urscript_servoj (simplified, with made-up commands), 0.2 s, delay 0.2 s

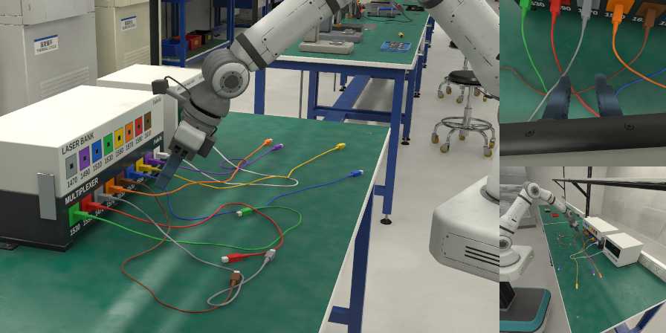R joints -48 39 90 -14 23 22, 543 503 101, 39 29 -87, 61 -79 1, 28. Torso joints 421. Base. Camera -304 1319 521, 59 -74 -32, -78 -63 3
servoj([-0.8351, 0.6747, 1.5795, -0.2458, 0.3953, 0.3817])
rq_move(189)
set_torso([0.421])
set_base([0.000, 0.000, 0.0000])

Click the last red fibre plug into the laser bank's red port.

servoj([-0.9332, 0.5407, 1.8639, 0.0019, 0.2608, -0.0162])
